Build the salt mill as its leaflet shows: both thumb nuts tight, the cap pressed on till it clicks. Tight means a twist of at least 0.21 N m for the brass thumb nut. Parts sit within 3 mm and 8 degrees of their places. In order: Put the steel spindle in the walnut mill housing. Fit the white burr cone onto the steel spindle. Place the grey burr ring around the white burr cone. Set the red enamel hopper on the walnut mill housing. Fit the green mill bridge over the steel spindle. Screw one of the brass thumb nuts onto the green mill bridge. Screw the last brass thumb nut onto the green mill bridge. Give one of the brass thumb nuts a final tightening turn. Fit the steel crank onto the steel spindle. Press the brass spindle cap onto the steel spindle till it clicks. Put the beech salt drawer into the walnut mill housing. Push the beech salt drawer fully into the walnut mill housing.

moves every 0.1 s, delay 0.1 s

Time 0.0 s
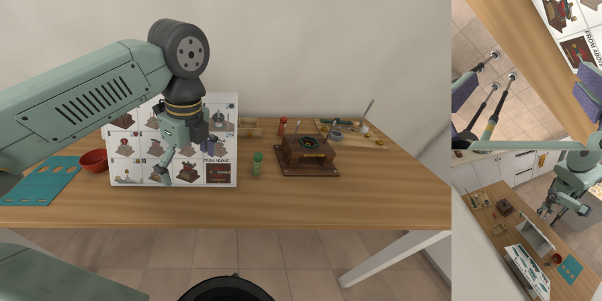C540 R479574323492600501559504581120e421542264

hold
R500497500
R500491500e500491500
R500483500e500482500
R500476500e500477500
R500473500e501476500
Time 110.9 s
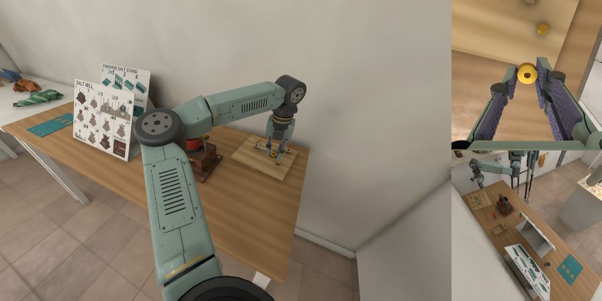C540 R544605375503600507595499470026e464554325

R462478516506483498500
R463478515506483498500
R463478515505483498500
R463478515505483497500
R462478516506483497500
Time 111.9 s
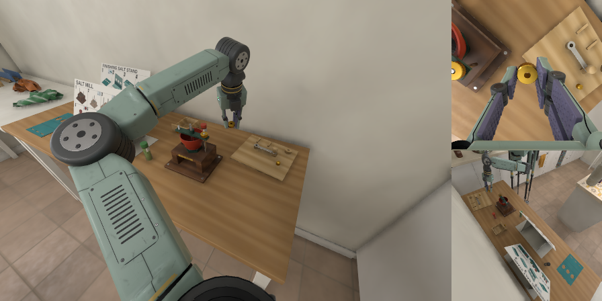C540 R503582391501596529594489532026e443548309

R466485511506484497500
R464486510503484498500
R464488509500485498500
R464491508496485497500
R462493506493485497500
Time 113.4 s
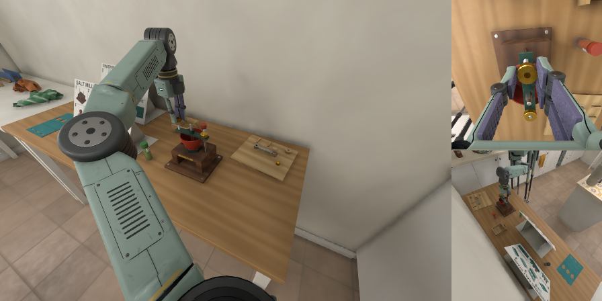C540 R455584397501600500552499586026e446550312

R499506499
hold
R500500500
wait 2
R500502500
R501504500501500500500
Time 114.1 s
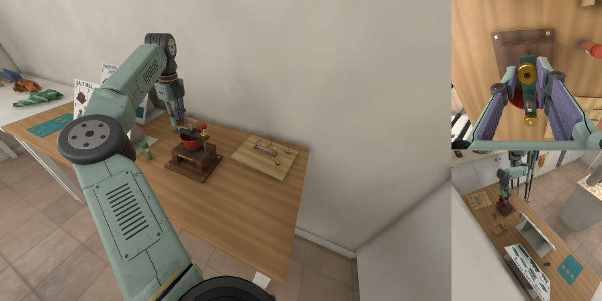C540 R454585397501600500552499586026e445551311

R500507500
R500508500
R500508501
R500507501
R500505500
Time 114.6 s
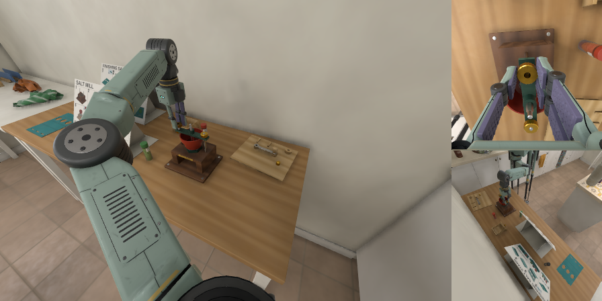C540 R454589397501600501552499586026e443553311

R500503500
hold
hold
R501502501501522500500
R501502501501544501500
R501502501501553501500
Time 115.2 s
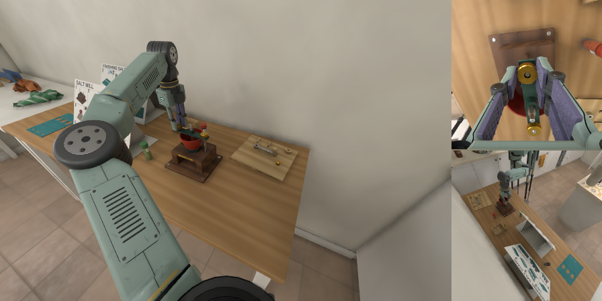C540 R454590397501600501569499572026e442554311

R501501501500554500500
R501501501500554500500
R501501501500554500500
R501501501501554501500
R502501501501555501500
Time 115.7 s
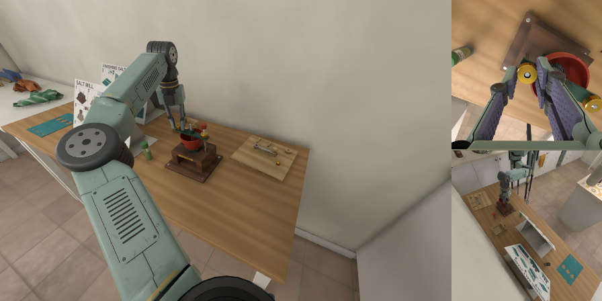C540 R454590397501600501598499481026e442555311

R502501500500554500500
R502501500500554500500
R502501500500555501500
R502501500500555501500
R502501500500554500500
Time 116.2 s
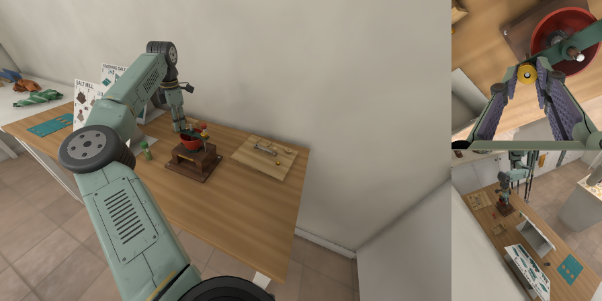C540 R454590398500600501537501407026e442556312

R502501499500554500500
R502501499501553500500
R502501499501554500500e498497498
R501501499500554500500
R501501499500555501500
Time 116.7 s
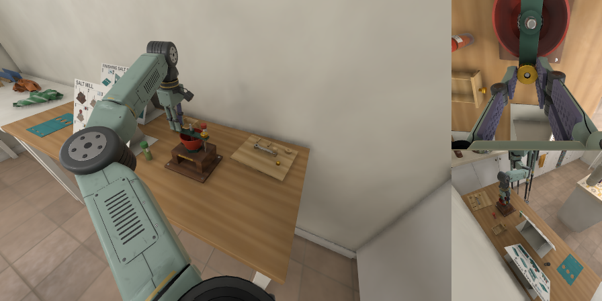C540 R454590398501600501442502418026e442556312

R501501499500554501500
R501501499500551500500
R501501499500532500500
hold
R500500499499503500500
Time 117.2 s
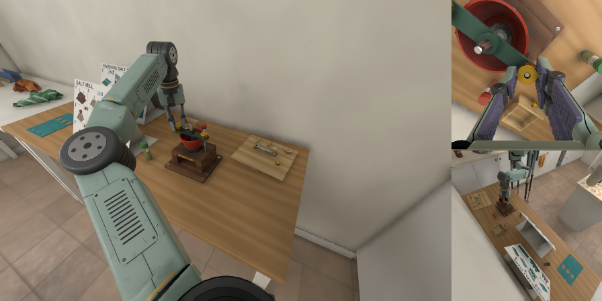C540 R454590398501600502402501482025e442557312

hold
hold
R500501499500500500515
R500501499500500500511
hold
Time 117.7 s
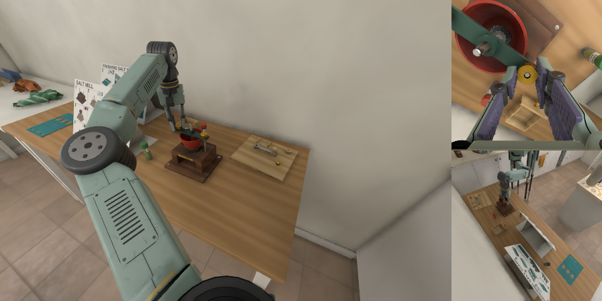C540 R454590397501600501401501483028e442557312

hold
R500500500500496500500
R501499500500478500500
R500499500499459500500
R500500500499450500500
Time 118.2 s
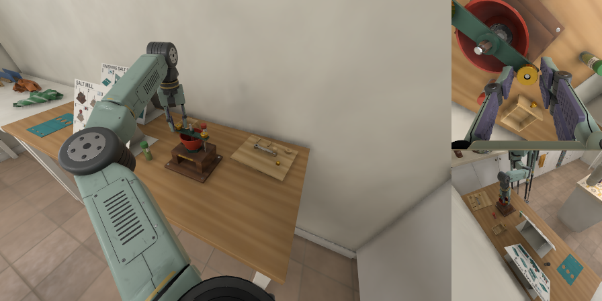C540 R455590397501600501407501462037e442557312

R500500500500447499500
R500500500500448499500
R500500500500448500500
R500500500500447500500
R500500500500448499500
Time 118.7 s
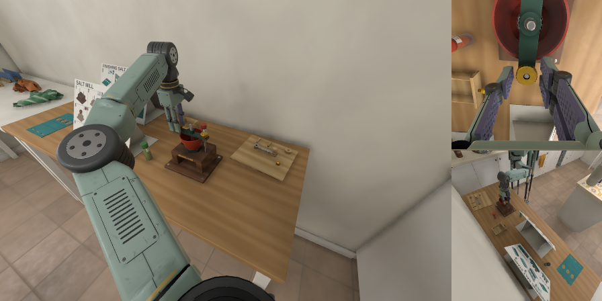C540 R455590397500600501479501402037e442555311

R500500500500447499500
R500500500500449499500
R500500500500449499500
R500500500499447499500
R500500500499447499500
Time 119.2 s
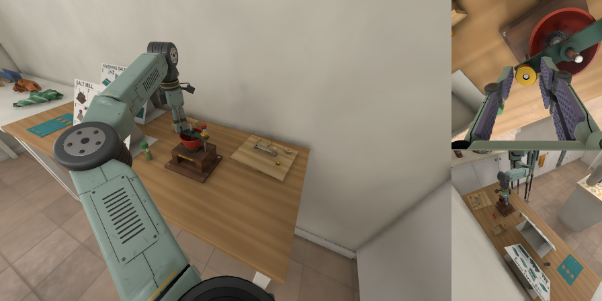C540 R455590397501600501569500428037e442553311

R500500500500448500500
R500500500500448500500
R500500500500448499500
R500500500500447499500e501492497
R500500500500449499500
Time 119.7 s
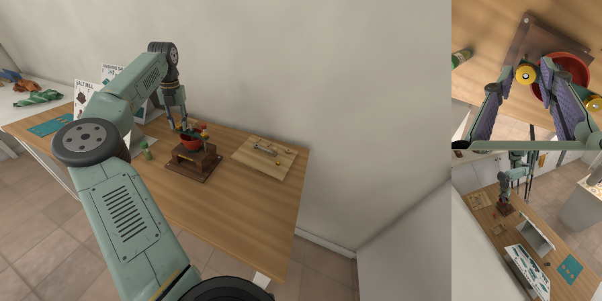C540 R455590397501600501598499517037e443550310

R500499500500448500500
R499500500499448500500
R500500500499447499500
R500500500500448499500
R500499500500448499500
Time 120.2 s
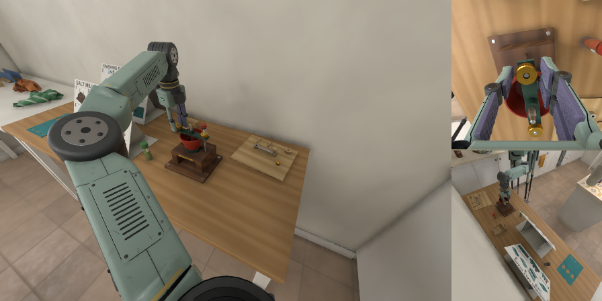C540 R455591397501600501541499591037e444547309

R500500500500447499500
R500500500500447500500
R500500500500447500500
R500500500500448499500
R500500500499451499500
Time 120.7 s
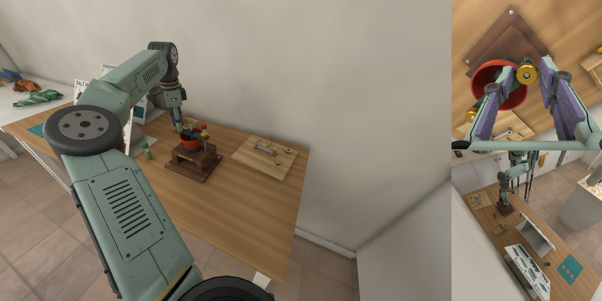C540 R455590398500600501447499585037e445544308

R500500500500470499500
hold
R500500500500499500500
R500500500500500500464
hold
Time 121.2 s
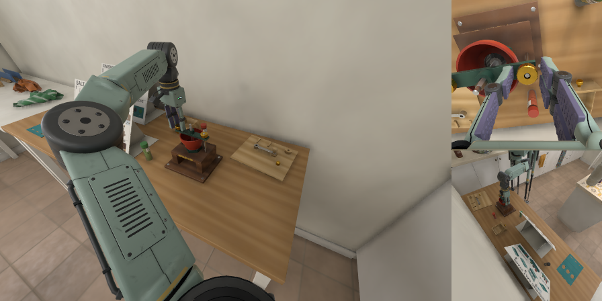C540 R455590398501600501420500560037e445543308

hold
hold
hold
hold
R500500500500504500500
